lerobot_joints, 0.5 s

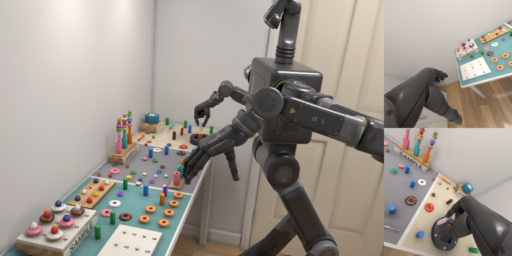R joints -43 25 53 135 45 -73 11, 197 -484 928, 1 0 -100, 91 -41 1, 4, tips 15 32 124, 16 59 125, 6 45 63, -10 43 56, -22 42 50. L joints 94 116 -79 133 87 -67 19, 276 440 1112, 0 0 -100, -100 0 0, 96, tips 15 12 123, 21 -106 124, 4 -106 125, -13 -107 122, -28 -104 102. Torso joints 367. Base. Camera 409 1195 1503, -9 -94 -33, -99 7 7
{"right_j1.pos": -43.5, "right_j2.pos": 24.8, "right_j3.pos": 53.0, "right_j4.pos": 135.0, "right_j5.pos": 44.8, "right_j6.pos": -73.2, "right_j7.pos": 10.9, "right_grip.pos": 5, "right_thumb_x.pos": 15.0, "right_thumb_y.pos": 32.4, "right_thumb_z.pos": 124.2, "right_index_x.pos": 15.7, "right_index_y.pos": 58.8, "right_index_z.pos": 125.3, "right_middle_x.pos": 6.4, "right_middle_y.pos": 44.9, "right_middle_z.pos": 62.8, "right_ring_x.pos": -10.0, "right_ring_y.pos": 43.4, "right_ring_z.pos": 55.6, "right_little_x.pos": -21.9, "right_little_y.pos": 41.7, "right_little_z.pos": 50.5, "left_j1.pos": 94.4, "left_j2.pos": 115.5, "left_j3.pos": -79.4, "left_j4.pos": 133.0, "left_j5.pos": 86.8, "left_j6.pos": -66.7, "left_j7.pos": 19.4, "left_grip.pos": 100, "left_thumb_x.pos": 15.0, "left_thumb_y.pos": 12.0, "left_thumb_z.pos": 123.1, "left_index_x.pos": 21.1, "left_index_y.pos": -105.7, "left_index_z.pos": 124.2, "left_middle_x.pos": 4.0, "left_middle_y.pos": -106.2, "left_middle_z.pos": 125.3, "left_ring_x.pos": -12.6, "left_ring_y.pos": -106.9, "left_ring_z.pos": 121.5, "left_little_x.pos": -28.1, "left_little_y.pos": -104.4, "left_little_z.pos": 102.2, "t1.pos": 367.3, "forward.pos": 0.0, "left.pos": 0.0, "turn_left.pos": 0.0}

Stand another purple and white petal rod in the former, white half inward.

{"right_j1.pos": -39.9, "right_j2.pos": 20.7, "right_j3.pos": 56.4, "right_j4.pos": 127.8, "right_j5.pos": 33.6, "right_j6.pos": -75.1, "right_j7.pos": 21.0, "right_grip.pos": 0, "right_thumb_x.pos": 15.9, "right_thumb_y.pos": 41.9, "right_thumb_z.pos": 121.6, "right_index_x.pos": 16.7, "right_index_y.pos": 49.7, "right_index_z.pos": 122.4, "right_middle_x.pos": 6.4, "right_middle_y.pos": 44.9, "right_middle_z.pos": 62.7, "right_ring_x.pos": -10.2, "right_ring_y.pos": 43.6, "right_ring_z.pos": 55.4, "right_little_x.pos": -21.3, "right_little_y.pos": 41.2, "right_little_z.pos": 50.9, "left_j1.pos": 94.4, "left_j2.pos": 115.6, "left_j3.pos": -79.4, "left_j4.pos": 133.0, "left_j5.pos": 86.8, "left_j6.pos": -66.7, "left_j7.pos": 19.4, "left_grip.pos": 100, "left_thumb_x.pos": 15.0, "left_thumb_y.pos": 11.9, "left_thumb_z.pos": 123.1, "left_index_x.pos": 21.1, "left_index_y.pos": -105.6, "left_index_z.pos": 124.2, "left_middle_x.pos": 4.0, "left_middle_y.pos": -106.2, "left_middle_z.pos": 125.3, "left_ring_x.pos": -12.6, "left_ring_y.pos": -106.9, "left_ring_z.pos": 121.5, "left_little_x.pos": -28.2, "left_little_y.pos": -104.3, "left_little_z.pos": 102.2, "t1.pos": 367.3, "forward.pos": -0.1, "left.pos": -0.1, "turn_left.pos": 0.0}
